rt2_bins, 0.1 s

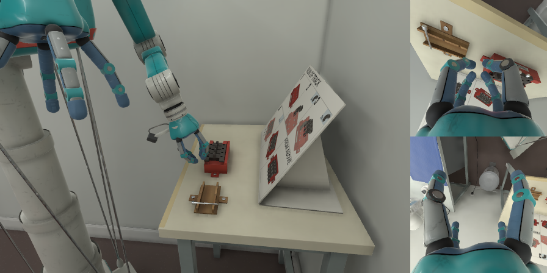R 399 44 340, 19 -12 -97, 2 99 -12, 126, tips 0 -73 123, 72 0 123, 0 72 123, -72 0 123. L 240 358 76, 30 21 -93, -90 -27 -35, 21, tips 0 18 122, 16 0 121, 0 -16 121, -15 0 121. Base. Camera 724 -9 426, -70 57 -43, 65 76 -5

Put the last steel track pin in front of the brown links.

0 128 128 128 128 128 128 0 128 128 128 128 128 128 128 128 128 128 128 128 144 115 128 123 142 112 228 128 136 132 143 128 135 128 114 135 113 128 135 128 128 128
